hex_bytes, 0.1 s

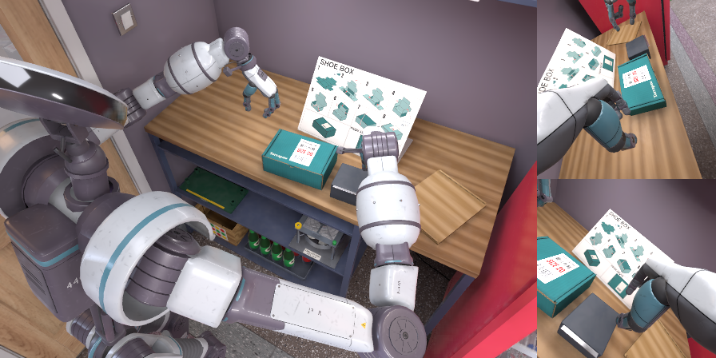R 266 909 832, 5 98 17, 27 -18 95, 31, tips 21 23 153, 21 93 155, 9 54 93. L -89 893 1070, -26 97 5, -95 -26 19, 45, tips 22 -25 153, 30 -90 155, 6 -91 154. Base. Camera 1953, -4 77 64, 100 6 0

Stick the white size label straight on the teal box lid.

done
